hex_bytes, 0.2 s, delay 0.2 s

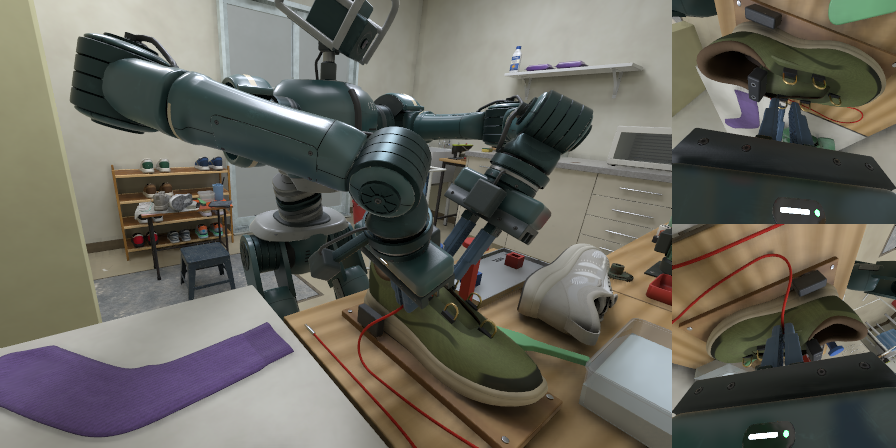R 105 220 368, 27 86 44, -54 -24 80, 5. L 165 180 393, -45 89 -3, 55 25 -80, 16. Base. Camera 1129, 1 31 95, 100 -5 0

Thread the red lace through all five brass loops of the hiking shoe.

7D27F9803800800800FFC8007F883F7FD80E7FDDBB800800800
